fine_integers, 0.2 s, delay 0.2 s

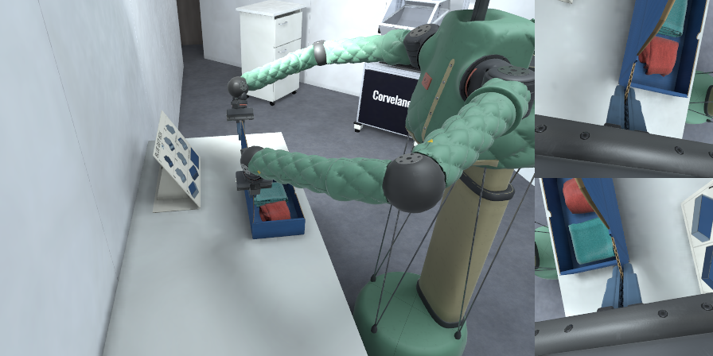R 776 -324 226, 0 47 -88, 100 0 0, 2. L 775 90 227, 0 -46 -89, -100 -1 0, 2. Base. Camera 884 1196 1013, -12 -83 -55, -99 14 0
77594,-32385,22583,-19475,-19412,-4908,231,77543,9016,22726,19583,-19477,4831,231,0,0,0

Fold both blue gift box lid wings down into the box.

76202,-32093,22641,-22831,-16190,-5775,4,76275,8708,22623,23004,-16196,5760,3,3,-6,0
